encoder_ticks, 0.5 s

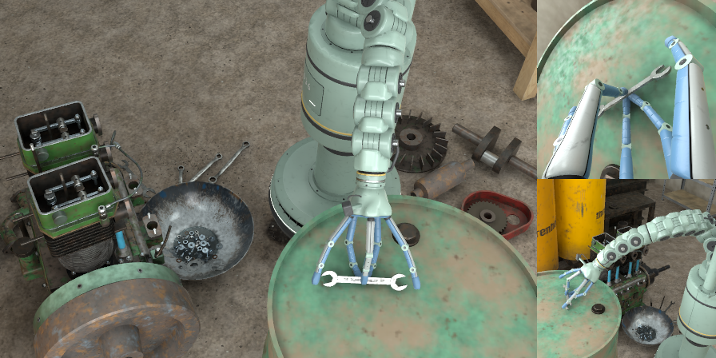R joints -32 15 -28 15 -126 -8 -18, 328 672 884, 27 62 -74, -30 -68 -67, 1, tips 0 -5 191, 102 -33 189, 4 6 191, -4 6 191, -104 -34 189. Torso joints 28. Camera 847 1316 2221, -25 -56 -79, -93 37 3
1681,2214,1726,2222,618,1957,1848,1,0,-5,191,102,-33,189,4,6,191,-4,6,191,-104,-34,189,28

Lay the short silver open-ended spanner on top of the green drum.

1615,2218,1771,2237,596,1967,1811,13,0,15,180,102,-33,189,-6,-9,183,6,-9,183,-104,-34,189,30
